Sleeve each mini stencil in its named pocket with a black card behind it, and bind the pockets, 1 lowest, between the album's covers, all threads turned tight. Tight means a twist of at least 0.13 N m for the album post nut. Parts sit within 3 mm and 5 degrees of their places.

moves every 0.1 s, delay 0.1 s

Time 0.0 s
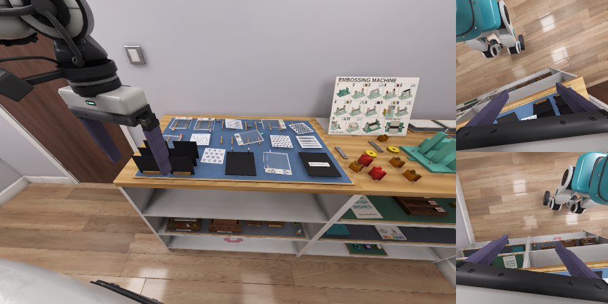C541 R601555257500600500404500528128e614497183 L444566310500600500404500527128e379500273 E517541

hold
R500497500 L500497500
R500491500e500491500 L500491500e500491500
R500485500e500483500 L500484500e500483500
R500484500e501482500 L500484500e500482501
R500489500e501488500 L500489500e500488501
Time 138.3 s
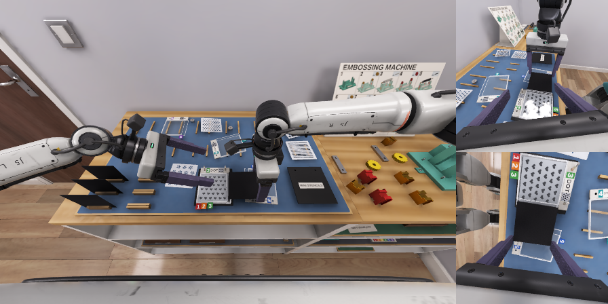C551 R521617309506600501499500600099e589535295 L480596315581556516528486405120e367551256 E500550

L499501511498495504500e504494509
R500501500
hold
hold
L500500505499498501500
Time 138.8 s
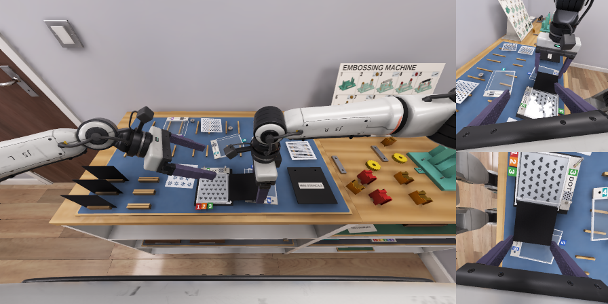C550 R521619310507600501499499600099e589536295 L480597319577560519535484408120e369548260 E500550

L500501511498496503500
L500503518496493505500
L499504524495489507500
R499501500 L499503529495487508500
R498502500499500501500 L498503531496487508500
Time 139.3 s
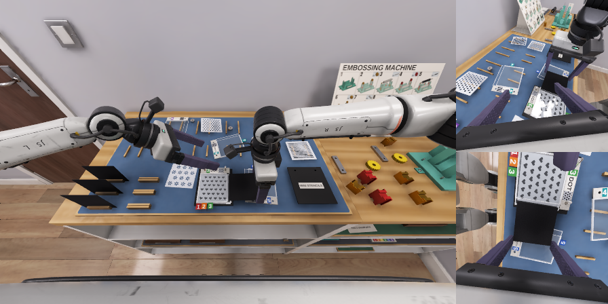C551 R521619310507600501499499600099e589536295 L480598328569568525548482414120e372547266 E500550

R496503500 L498504530496486508500
R494503500 L498503530496486508500
R491502500 L498502531496486507500
R488502500 L498503531496485507500
R485502499 L497503530497485507500
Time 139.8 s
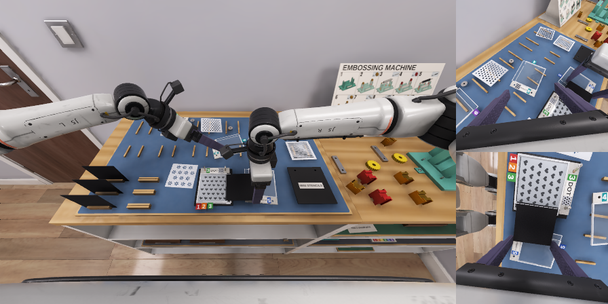C550 R517621310506600500499500600099e586537296 L479600345551579534571484432120e382543278 E500550

R484502499 L497503529498485507500
R483501500 L498502528499486507500e525490519
R483501500 L499501527499487506500
R483501500 L499501520499490504500
R484501500 L498502512500494503500
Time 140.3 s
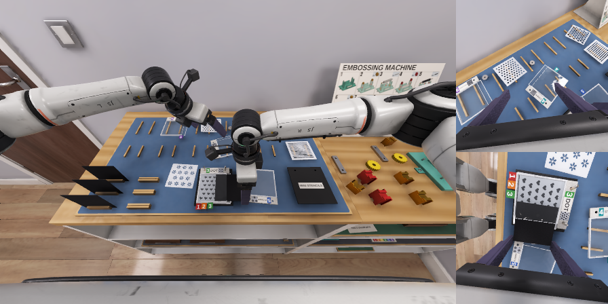C551 R508622309506600500499500600099e578538299 L478601361530586541588491453120e395539289 E500550

R488500499 L498500506501497502500
R492500500 L500500502
L501500500500500500500
hold
hold
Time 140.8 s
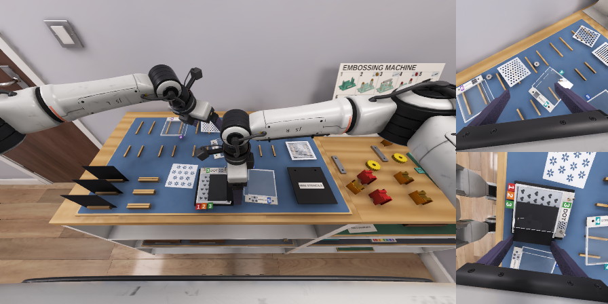C551 R504622309506600500499500600099e573539301 L477601363527587542590493457120e398539291 E500550

R500500500500500500511
hold
hold
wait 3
L500500501500499500508
R500497500 L499501505500497500500
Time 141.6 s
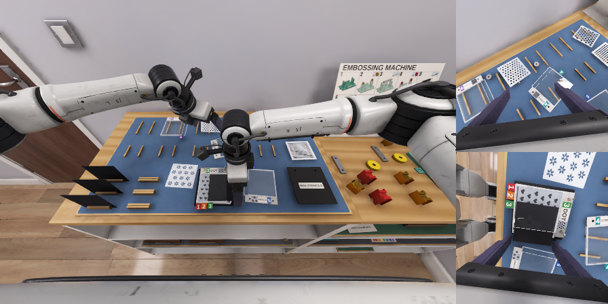C551 R504622309506600500499500600110e573539301 L477601363527586542590493457120e398539291 E500550

R501493500 L498502510501495501500
R503485500 L497504517502492501500
R506477499500500501500 L496504524502488502500
R516473499500500504500e527483492 L496505528503486502500
R527473499500500507510 L496505529504485502500e522500509
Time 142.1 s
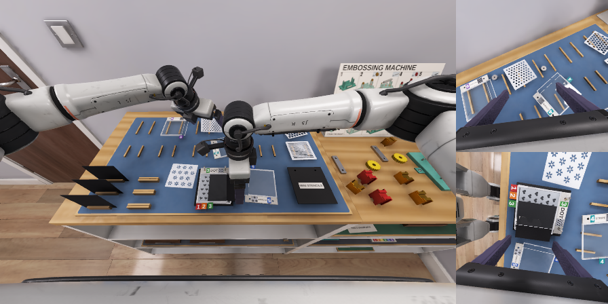C551 R505615309505600500499500600110e575536300 L476603370519586547595495469128e403539293 E500550

R536474499499500509500 L495505530505485501500
R542476498499499510500 L495503530505485501500
R544479498499499510500 L495506529505485501500
R545478498500500510500 L496506528505486501500
R545478498500500510500 L496508522505489501500
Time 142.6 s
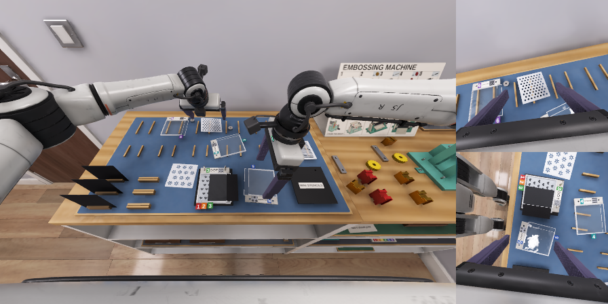C551 R525601309488599500498500600120e604531286 L473605387502582557600499497128e416540298 E500550

R544478498499500509500 L497508516504492500500
R542479498499500509500 L498507509502495500500
R539480499499500509500 L499506503501498500500
R530485499499500506500 L500504500
R519490499500500504500
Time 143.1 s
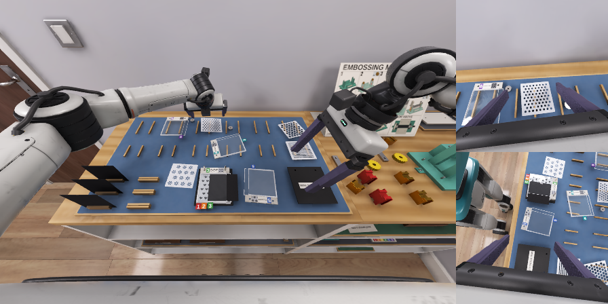C551 R546590308471596500498500600120e626532259 L471609394494579561599500511128e425544300 E500550

R509496500 L499501501
hold
hold
hold
hold
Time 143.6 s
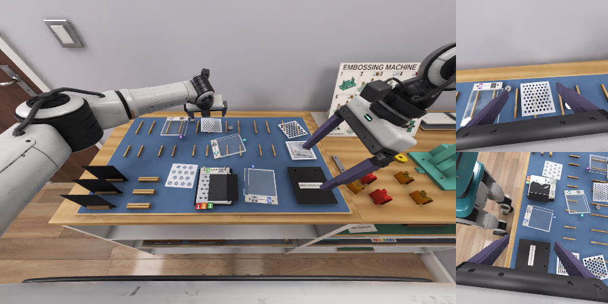C551 R553586308465594500498500600120e628533254 L471610395494579561599499511128e425544300 E500550

L500504500
L500510500
L500517500
L500521500501500501500
L500521500
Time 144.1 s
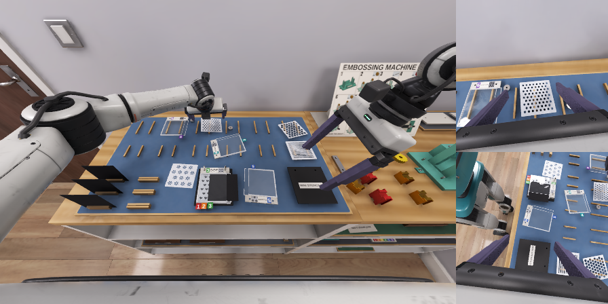C551 R553586308466594499498500600120e628533254 L471614395494579561599499511128e425546299 E500550

L500517500
L499512500
L499507500
L497503500
L494502499
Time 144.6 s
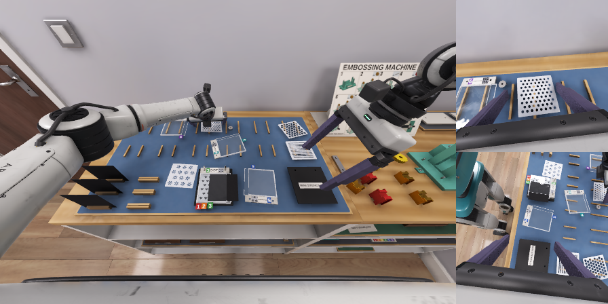C551 R553586308466594499498500600120e628533254 L471622395493578562599500511128e427550299 E500550

L490501499
L488500499
L490499499
L493497499
L498492499
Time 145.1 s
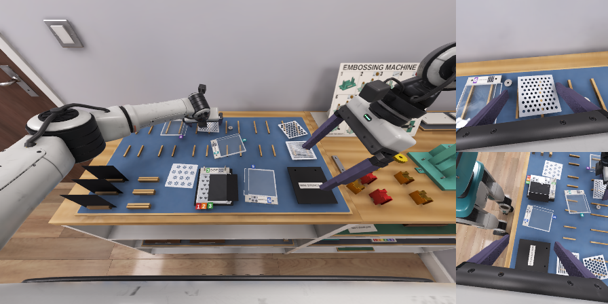C551 R553586308466594499498500600120e628533254 L466622394493578562599500511128e422550298 E500550

L501487500
L504482501
L506479501
L505482500
L502487500
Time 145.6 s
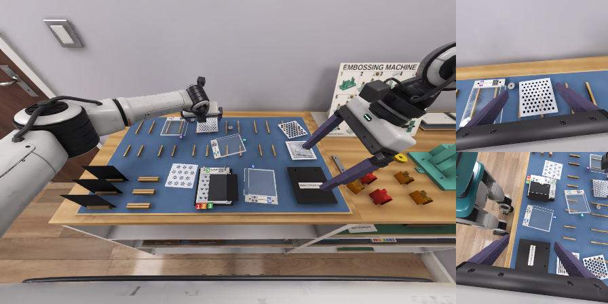C551 R553586308466594499498500600120e628533254 L467615394493578562599500511128e421546299 E500550

L500494500
hold
hold
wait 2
L501502501498500499486
L502505501495500499500
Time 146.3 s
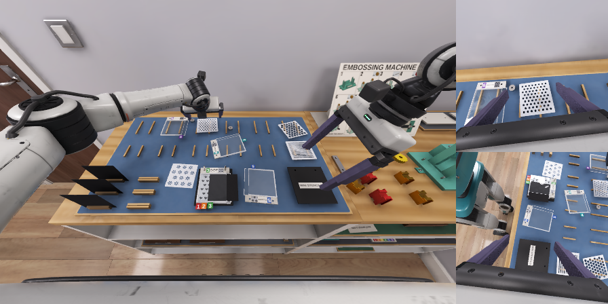C551 R553586308466594499498500600120e628533254 L468611394493579562599500511128e421545299 E500550

L502510501493500500500
L502513501492500499500
L502515501493500499500
L501515500495500500500
L501512500498500500500
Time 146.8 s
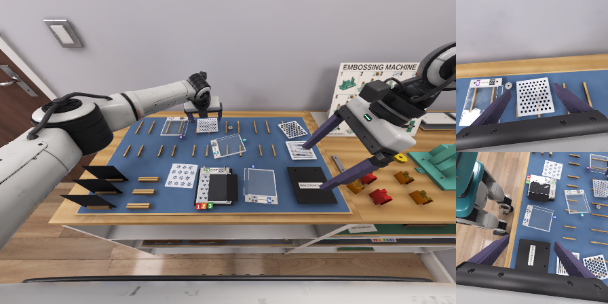C551 R553586308466594499498500600120e628533254 L469616395495586551599500511114e429547300 E500550

L500510500
L499507500
L500504500
hold
L500500500
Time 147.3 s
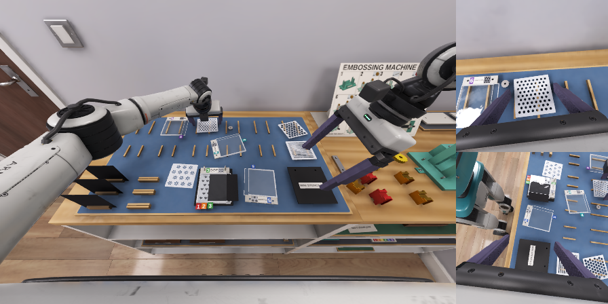C551 R553586308466594499498500600120e628533254 L469621395495587550599500511114e432549300 E500550

L500500500500500500483
hold
hold
hold
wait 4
L500500500500500500496
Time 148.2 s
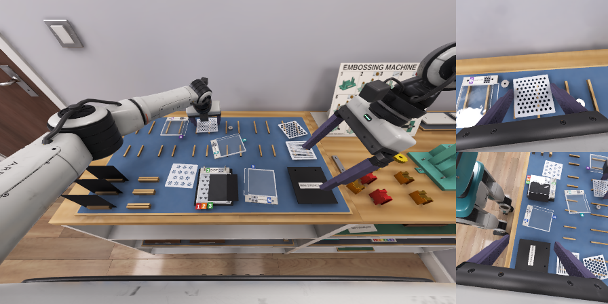C551 R553586308466594499498500600120e628533254 L469621395495587550599500511099e432549300 E500550

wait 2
L500497500
L501493499
L502488492
L504485483
L507486470499501500500
L510488458
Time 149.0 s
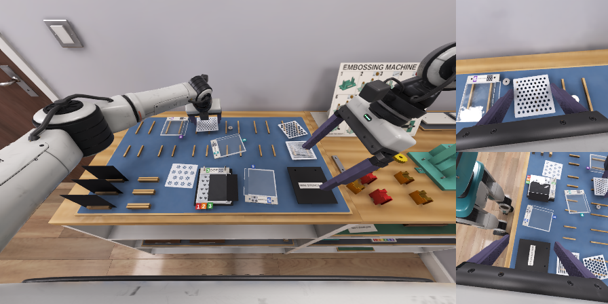C551 R553586308466594499498500600120e628533254 L470617391495586550599500511099e427547300 E500550

L511491451500501500500e472490495
L511492449500502500500e478490496
L512493448e483493496
R500500500 L512494448498501500500e488494497
L513493448499501500500
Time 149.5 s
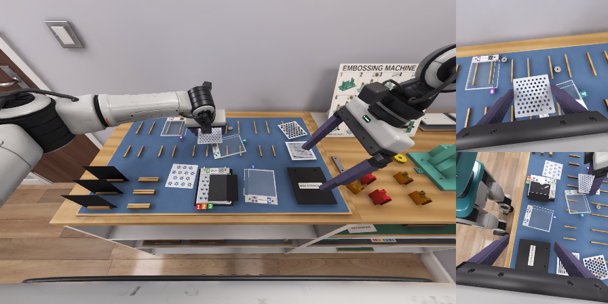C550 R553587308466594499498500600120e628533254 L475612368496586551600500508099e413542297 E500550

L513494448499502500500
L512497448
L512498448499501501500
L513500447499501501500
L513501448499501500500e513501504
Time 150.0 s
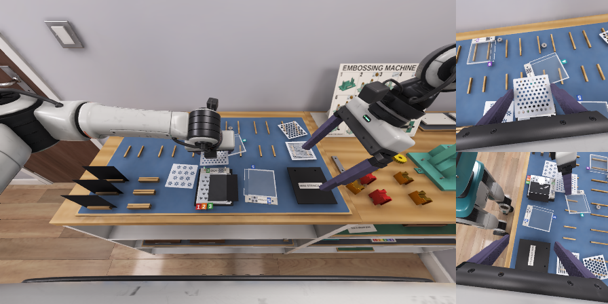C550 R553587308466594499498500600120e628533254 L482609339498586551600499505099e410541296 E500550

L513501450499502500500
L511501454
L508502466
L505502480
L503502490
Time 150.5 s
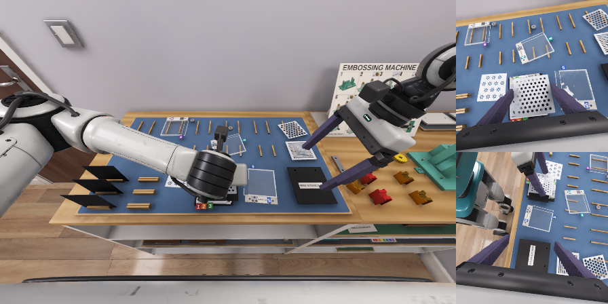C550 R553586308466594499498500600120e628533255 L489609312499586550600500503099e418543299 E500550

L502501495
hold
L500500500500501500500
L500501500
hold
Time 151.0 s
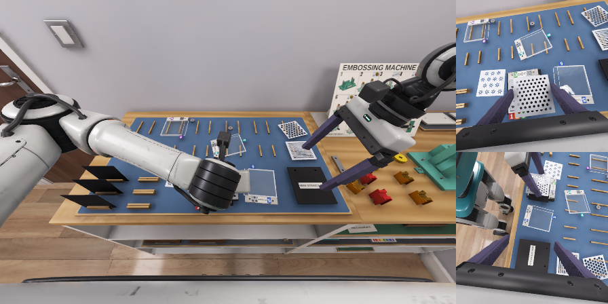C551 R553586308466594499498500600120e628533254 L490609309499587550600500502099e420544299 E500550

L500500500
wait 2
L500503500
L500508500
L500513500
L500515500
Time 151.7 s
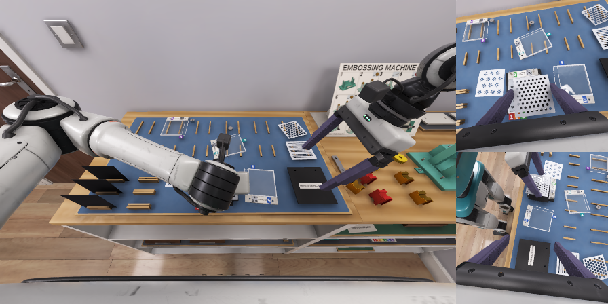C550 R553586308466594499498500600120e628533254 L490611309499587550600500502099e420545299 E500550

L501514500
L501511500
L500507500
L500504500
hold
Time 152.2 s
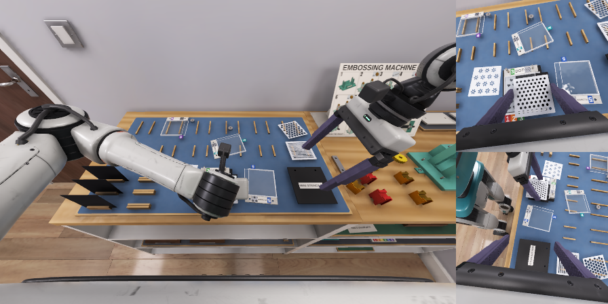C551 R553586308466594499498500600120e628533254 L491617309499587550600500502099e421548298 E500550

hold
hold
L500500500500500500515
hold
hold
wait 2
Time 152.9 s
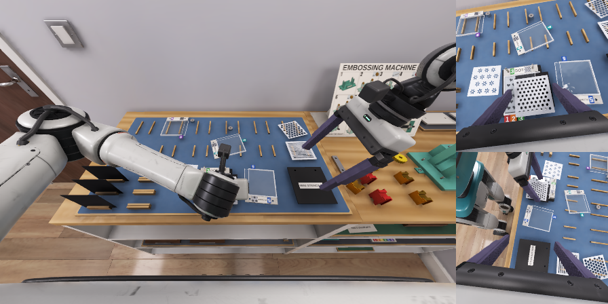C551 R553586308466594499498500600120e628533254 L490618309499587550600500502114e421549298 E500550

hold
L500498500
L500495500
L500490500500501501500
L500484500499502501500
L502482499498505502500
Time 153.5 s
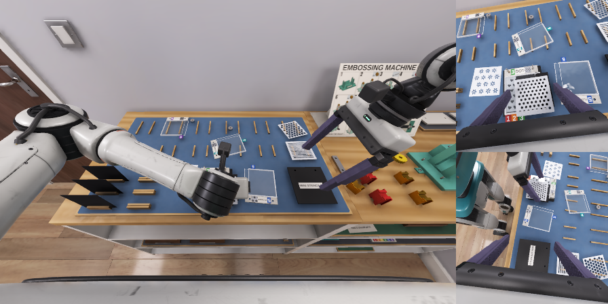C551 R553586308466594499498500600120e628533254 L490616309499587550600501502114e421547298 E500550

L503485499497509505500
L504491500496512507500e503485502
L504496500494514507500e501486501
L504498499494515507500
L505498499494516507500
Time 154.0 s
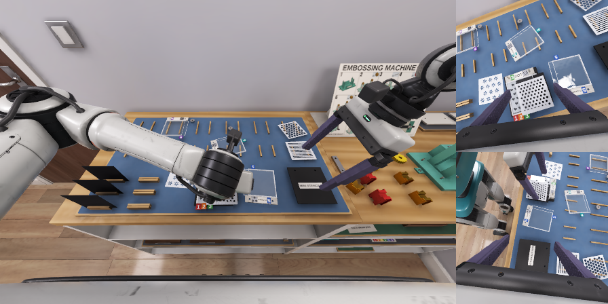C550 R553587308466594499498500600120e628533254 L492609308499590544598509483114e421540299 E500550

L505498499494517507500
L505499499494517507500
L505499499494516506500
L504499499494516505500
L504498499494517505500
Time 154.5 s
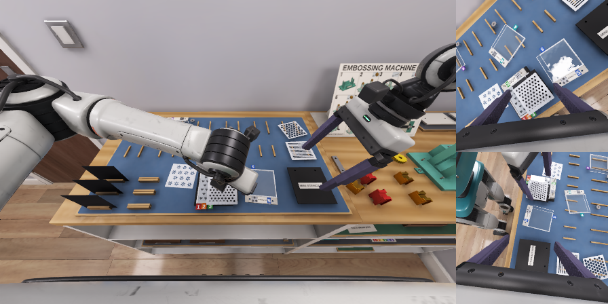C551 R553587308466594499498500600120e628533254 L495608308499594533586518452114e422537300 E500550

L505498499494517505500
L505498499494517504500
L505498499494517504500
L505499499494517504500
L505499499494518503500
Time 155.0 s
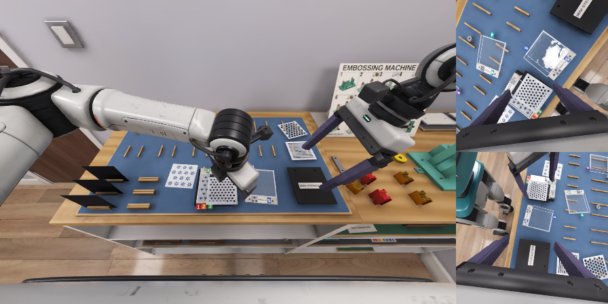C551 R553587308466594499498500600120e628533254 L497607307500598522564517425114e423535300 E500550

L504498499495518503500
L504498499495517503500
L505498499494517502500
L505498499494518501500
L505498499494518501500
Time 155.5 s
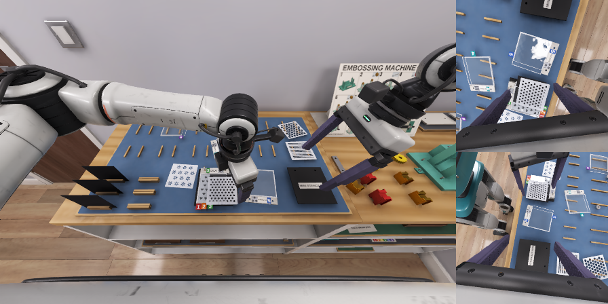C550 R553587308466594499498500600120e628533254 L500607307500599511534510407114e425534300 E500550

L505499499494517501500
L504501499495515501500
L503505499496512500500
L502507499498507500500
L501507500499503500500
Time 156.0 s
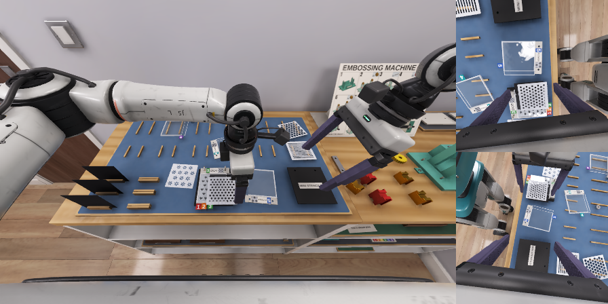C551 R553587308466594499498500600120e628533254 L502607306500600501505500400114e427536300 E500550

L500505500
L500503500
hold
hold
hold
hold
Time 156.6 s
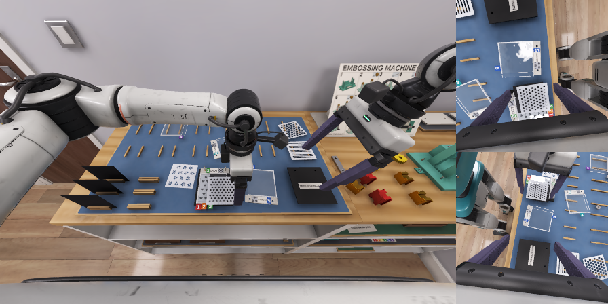C551 R553587308466594499498500600120e628533254 L503609306500600500502500400114e428537300 E500550

L500505501
L500510501
L500516500
L501520501
L501518501501500500500
